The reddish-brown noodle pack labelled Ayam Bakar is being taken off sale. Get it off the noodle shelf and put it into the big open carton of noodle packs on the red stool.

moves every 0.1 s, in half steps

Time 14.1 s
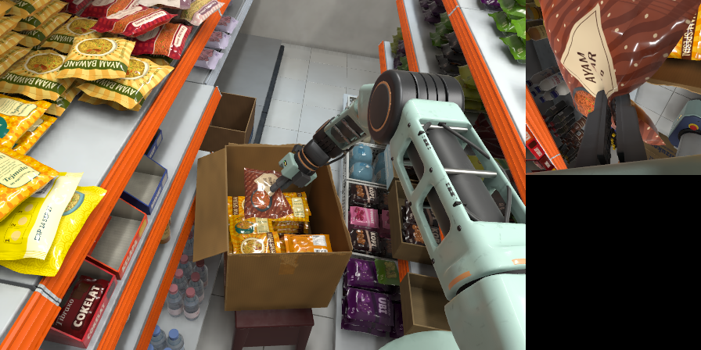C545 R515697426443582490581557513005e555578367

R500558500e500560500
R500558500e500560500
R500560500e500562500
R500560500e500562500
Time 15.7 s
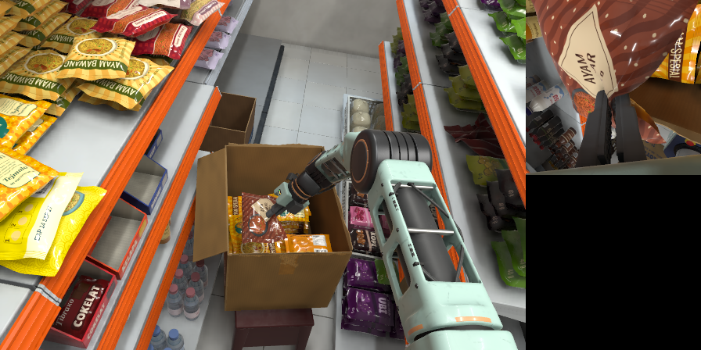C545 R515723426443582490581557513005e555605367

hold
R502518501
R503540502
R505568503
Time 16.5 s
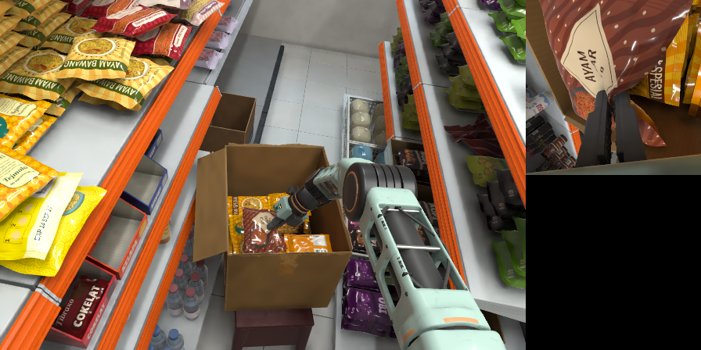C545 R518741427443582490581557513005e556623366

R527568506
R526550505
R522534502
R515520503
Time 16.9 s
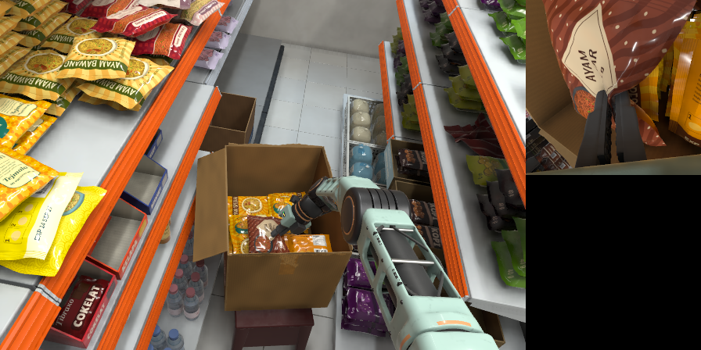C545 R522749428443582490581557514005e558636364

hold
hold
hold
hold
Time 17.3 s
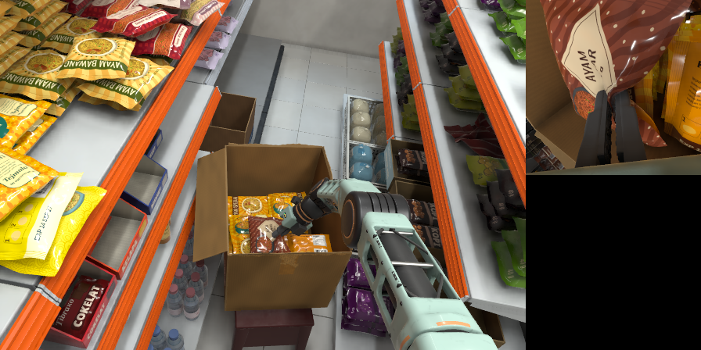C545 R523750428443582490581557513005e558638363

R500498500500498500508
hold
hold
R499500497500500500500
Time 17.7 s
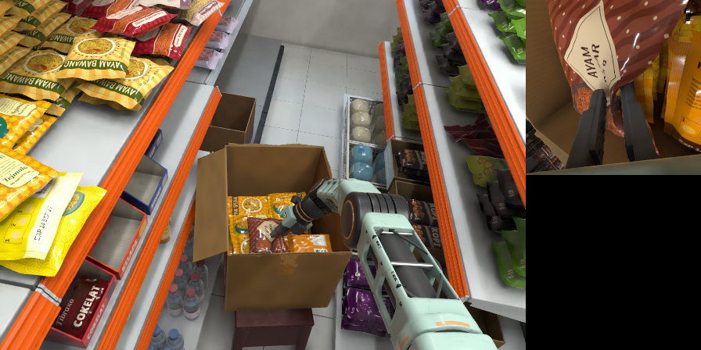C545 R523750428444582490581557514014e558638363

R501498498500500500507
R509486501
R521470504500500500515
R533442507
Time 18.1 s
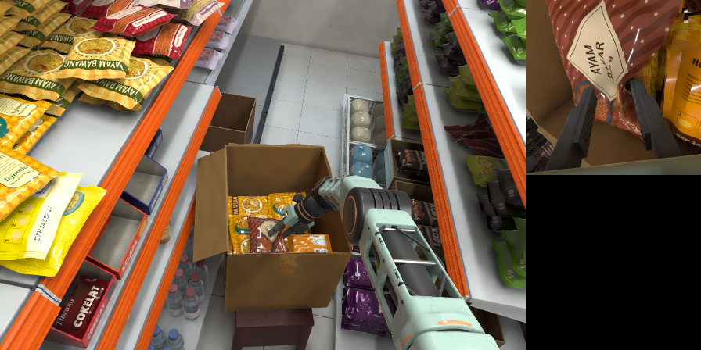C545 R524747428444582490581557514036e559636364

R541418507500500500526
R536390507
R528372504500500500530
R518362502
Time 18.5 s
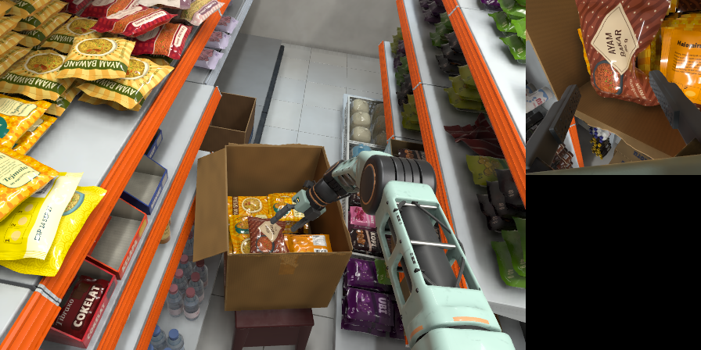C545 R530730429443582491581557514080e563618367

R510364499
R506382499
R503408499
R501444498
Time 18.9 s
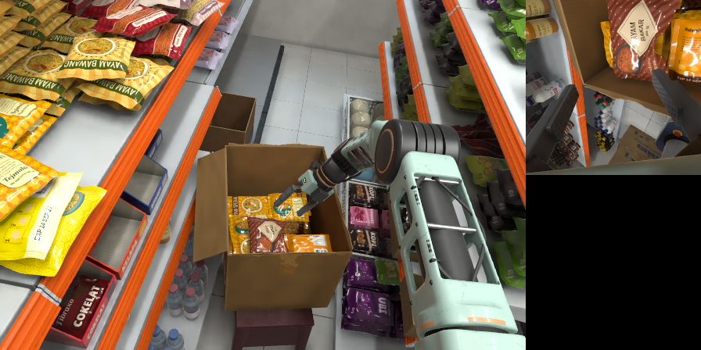C545 R531712429443582491581557514080e564599367

hold
hold
R500496500
hold
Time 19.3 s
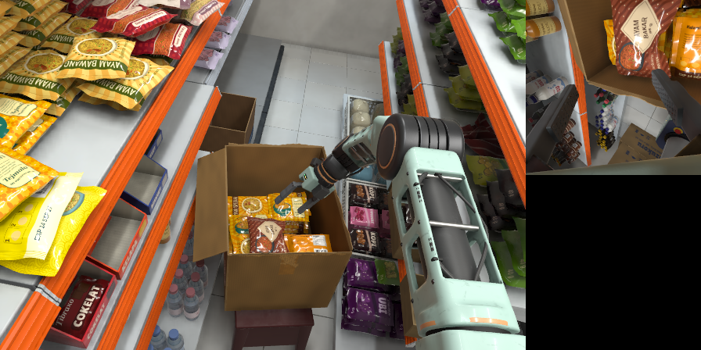C545 R531710429443582490581557514080e564596366

hold
hold
hold
hold
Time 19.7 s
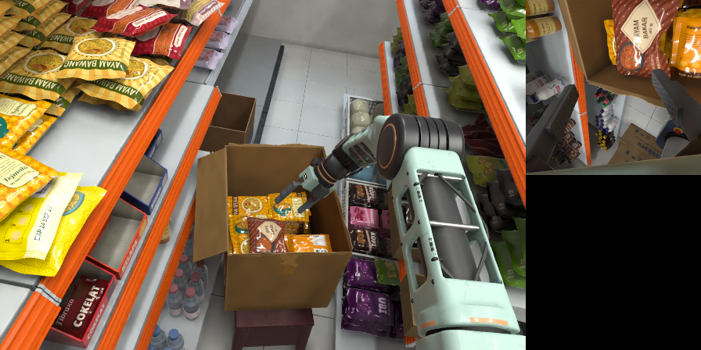C545 R531710429443582490581557514080e564596366

hold
hold
hold
hold
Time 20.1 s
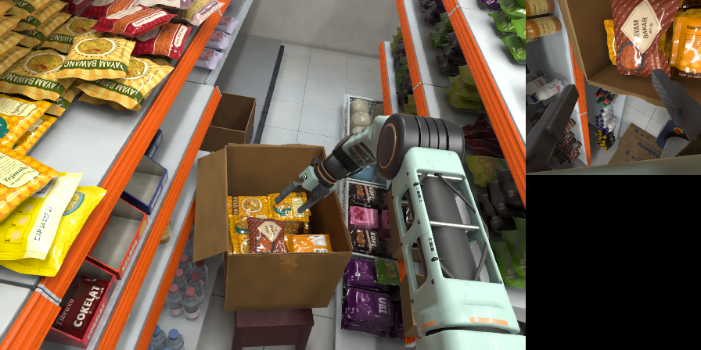C545 R531710429443582490581557514080e564596366

done
